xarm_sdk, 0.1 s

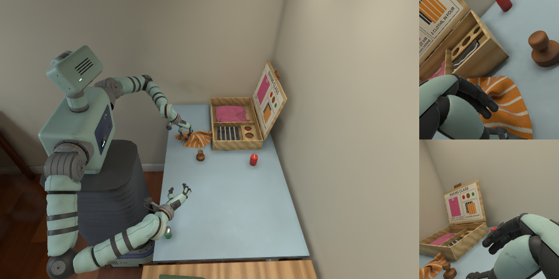R 412 -197 205, -11 92 -37, 97 19 17, 38, tips 13 14 105, 18 65 106, 3 65 106. L 413 255 78, -5 -1 -100, -98 -19 5, 22, tips 12 -22 104, 18 -56 105, 4 -57 105. Base. Camera 512 -771 1042, 3 72 -70, 100 -2 2
right.set_servo_cartesian([411.7, -197.0, 205.0, 154.9, -66.2, 124.1])
right.set_gripper_position(402)
right.move_thumb(12.9, 14.0, 104.7)
right.move_index(17.6, 64.7, 105.7)
right.move_middle(3.4, 64.7, 105.9)
left.set_servo_cartesian([413.0, 255.2, 77.6, 176.9, 0.1, -78.8])
left.set_gripper_position(235)
left.move_thumb(12.2, -21.8, 104.4)
left.move_index(17.9, -56.5, 105.2)
left.move_middle(3.6, -56.8, 105.1)
base.move(0.0, 0.0, 0.0)

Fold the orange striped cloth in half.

right.set_servo_cartesian([410.2, -201.2, 205.5, 153.1, -67.5, 124.2])
right.set_gripper_position(411)
right.move_thumb(13.1, 13.7, 104.7)
right.move_index(17.6, 65.2, 105.7)
right.move_middle(3.4, 65.3, 105.9)
left.set_servo_cartesian([410.4, 252.9, 72.5, 177.2, 0.3, -77.0])
left.set_gripper_position(238)
left.move_thumb(12.4, -21.9, 104.4)
left.move_index(17.9, -55.7, 105.3)
left.move_middle(3.6, -56.9, 105.0)
